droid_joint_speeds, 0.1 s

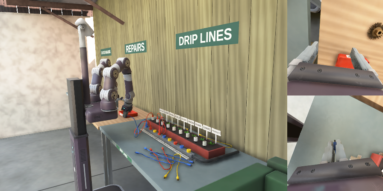R joints -27 12 40 121 95 25 -8, 265 26 142, -7 45 -89, 85 49 18, 11. L joints 43 23 26 104 0 27 -43, 323 433 155, 0 0 -100, 0 100 0, 94. Torso joints 777. Base. Camera -421 -1693 636, 45 88 -17, 89 -46 -4

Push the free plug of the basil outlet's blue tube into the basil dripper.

[0.18, -0.04, -0.63, 0.45, -0.89, -0.49, 0.29, 1.00, 0.01, 0.01, 0.00, -0.01, 0.00, 0.00, -0.01, 0.00, 0.000, 0.000, 0.000, 0.00]
